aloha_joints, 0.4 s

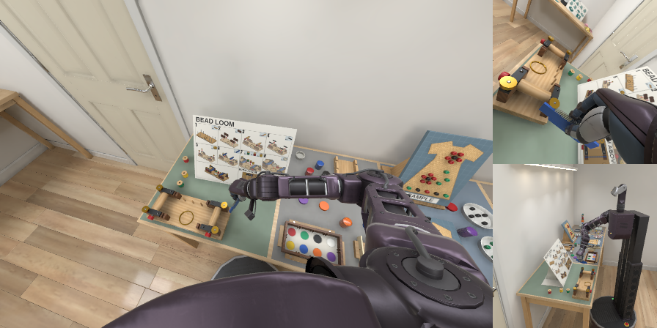R joints 47 43 -85 125 27 -58 41, 368 -17 127, 0 0 -100, 67 74 0, 0, tips 13 33 104, 19 45 106, 6 45 105, -9 35 48, -18 34 43. Torso joints 788. Base. Head -8 55. Camera 122 -13 699, 57 -8 -82, -14 -99 0
[0.818, 0.744, -1.480, 2.182, 0.468, -1.016, 0.720, 0.00, 0.013, 0.033, 0.104, 0.019, 0.045, 0.106, 0.006, 0.045, 0.105, -0.009, 0.035, 0.048, -0.018, 0.034, 0.043, 0.788, 0.000, 0.000, 0.000, -0.141, 0.959]

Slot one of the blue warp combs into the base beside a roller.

[0.890, 0.440, -1.548, 2.024, 0.561, -1.035, 0.584, 0.00, 0.015, 0.047, 0.098, 0.018, 0.037, 0.102, 0.005, 0.039, 0.101, -0.009, 0.035, 0.047, -0.018, 0.034, 0.043, 0.787, 0.000, 0.000, 0.000, -0.143, 0.958]
